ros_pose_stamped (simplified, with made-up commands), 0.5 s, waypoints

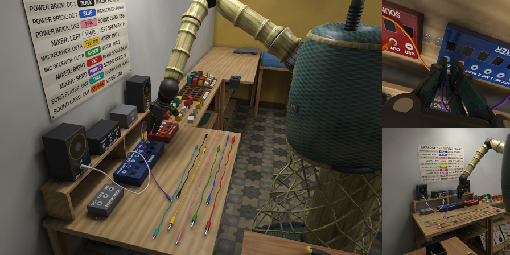R 729 -299 126, 34 -17 -93, 40 91 -2, 9. Base. Camera 741 909 762, -14 -87 -46, -99 15 2
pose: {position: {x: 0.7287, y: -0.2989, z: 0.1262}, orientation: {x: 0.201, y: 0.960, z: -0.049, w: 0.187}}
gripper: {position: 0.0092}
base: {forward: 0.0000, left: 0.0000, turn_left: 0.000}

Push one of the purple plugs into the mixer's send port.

pose: {position: {x: 0.7335, y: -0.3022, z: 0.1066}, orientation: {x: 0.202, y: 0.960, z: -0.047, w: 0.186}}
gripper: {position: 0.0047}
base: {forward: 0.0001, left: 0.0000, turn_left: 0.001}
